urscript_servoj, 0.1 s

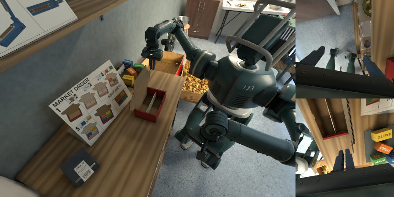R joints 38 120 -17 119 123 -100 -8, 255 -431 226, -1 -1 -100, 41 -91 0, 6. L joints 104 20 -86 84 -78 100 -114, 477 54 168, 0 0 -100, 0 -100 0, 110. Torso joints 290. Base. Camera 793 79 752, -47 -48 -74, -71 70 -1
servoj([0.6663, 2.1016, -0.2932, 2.0739, 2.1438, -1.7419, -0.1311]) # right
rq_move(241) # right
servoj([1.8142, 0.3431, -1.4964, 1.4646, -1.3553, 1.7477, -1.9918]) # left
rq_move(0) # left
set_torso([0.290])
set_base([0.000, 0.000, 0.0000])

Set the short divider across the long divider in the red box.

servoj([0.7365, 2.1630, -0.4822, 1.9306, 2.0868, -1.7398, -0.3683]) # right
rq_move(236) # right
servoj([1.8156, 0.3421, -1.4962, 1.4632, -1.3551, 1.7490, -1.9921]) # left
set_base([0.000, 0.000, 0.0002])
